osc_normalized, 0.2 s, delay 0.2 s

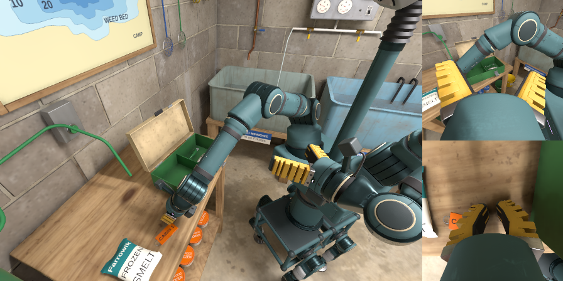R 723 -59 18, 37 -34 -86, -68 -73 -1, 15. L 446 121 332, 13 -99 -7, -98 -11 -19, 87. Camera 742 350 639, -32 -72 -62, -91 42 -1

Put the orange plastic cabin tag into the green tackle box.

[0.016, 0.042, 0.004, 0.000, 0.000, 0.000, 0.69, 0.000, 0.000, 0.000, 0.000, 0.000, 0.000, -1.00]
